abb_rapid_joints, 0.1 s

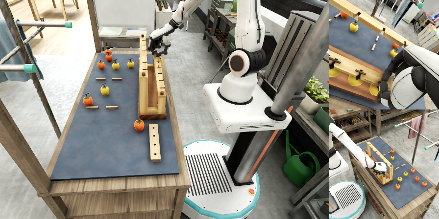R joints 66 15 116 39 47 -105, 386 -416 961, 0 5 -100, 98 -18 -1, 0, tips 25 55 154, 27 75 156, 9 64 89, -14 60 80, -31 59 72. Torso joints 541. Base. Camera 536 713 1484, -14 -75 -64, -99 14 6
MoveAbsJ [65.8,15.4,115.8,39.3,47.5,-105.0], vmax, fine, tool0;
g_MoveTo 0.0;
Set_thumb [24.6,54.9,154.5];
Set_index [27.0,75.1,156.4];
Set_middle [9.4,64.1,89.5];
Set_ring [-14.2,60.3,79.7];
Set_little [-31.3,59.2,72.0];
Set_torso [541.4];
Set_base [0.0,0.0,0.0];

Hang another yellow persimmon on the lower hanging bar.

MoveAbsJ [65.1,16.2,115.3,40.4,46.6,-105.0], vmax, fine, tool0;
Set_thumb [25.6,61.9,151.5];
Set_index [27.0,70.1,154.4];
Set_middle [9.4,64.1,88.5];
Set_ring [-14.3,60.9,79.2];
Set_little [-30.8,59.2,71.9];
